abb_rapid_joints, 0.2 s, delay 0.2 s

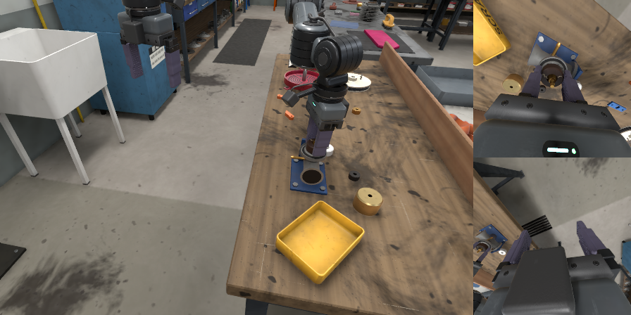R joints 21 -10 -40 84 21 -108 21, 461 48 249, 0 0 -100, 0 -100 0, 94. L joints -6 -1 18 97 37 -91 67, 348 403 106, 0 0 -100, -85 -53 0, 41. Torso joints 699. Base. Camera 898 453 483, -70 -33 -63, -43 90 1
T_ROB_R: MoveAbsJ [21.5,-10.3,-40.3,83.6,21.2,-107.6,20.6], vmax, fine, tool0;
T_ROB_R: g_MoveTo 94.0;
T_ROB_L: MoveAbsJ [-5.9,-1.4,18.5,96.7,36.9,-90.8,66.6], vmax, fine, tool0;
T_ROB_L: g_MoveTo 41.2;
Set_torso [699.3];
Set_base [0.0,0.0,0.0];

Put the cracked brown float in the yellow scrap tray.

T_ROB_L: MoveAbsJ [-6.6,0.1,17.0,98.8,37.6,-93.1,67.5], vmax, fine, tool0;
T_ROB_L: g_MoveTo 37.0;
Set_base [0.1,0.0,0.0];
